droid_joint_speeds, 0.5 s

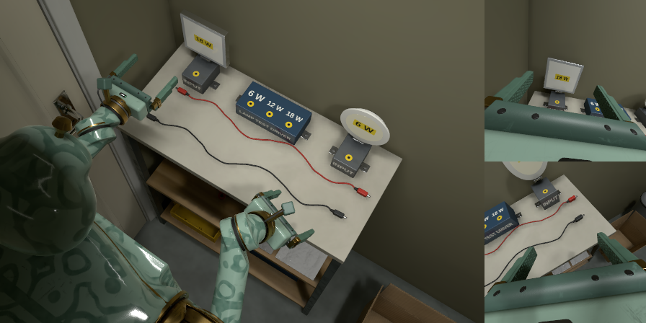R joints -6 6 -23 120 -2 -88 -113, 419 -198 982, 70 -22 -68, -31 -95 -1, 110. L joints -9 6 -3 118 -7 -25 -155, 495 255 1093, 100 3 -7, 3 -100 1, 110. Torso joints 483. Base. Camera 8 -343 2166, 35 24 -91, 57 -82 0

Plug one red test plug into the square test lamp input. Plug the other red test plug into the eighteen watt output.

[0.00, 0.00, 0.00, 0.00, 0.00, 0.00, 0.00, 0.00, 0.00, 0.00, 0.00, 0.01, 0.00, 0.00, 0.00, 0.00, 0.000, 0.138, -0.035, 0.060]
